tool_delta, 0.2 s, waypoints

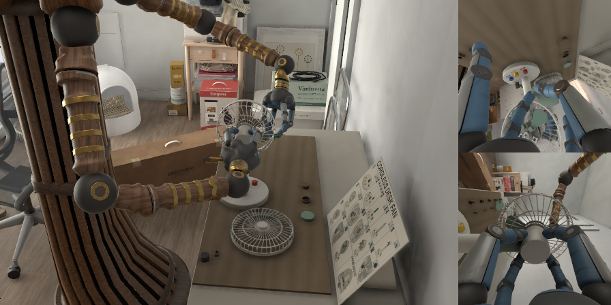R 48 829 1465, 10 0 99, 70 -71 -7, 50, tips 0 -33 178, 35 0 178, 1 36 177, -34 1 177. L 179 914 1661, -15 76 -63, 97 25 6, 6, tips 0 13 177, 124 0 174, -1 -13 178, -116 0 176. Base. Camera 1886, 0 52 86, 100 0 0

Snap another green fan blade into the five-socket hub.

R500500500500500500485t499532482i454500471m500456473r546500469 L490461473509464477494t500478485i505500497m500533475r500500500 B500500500
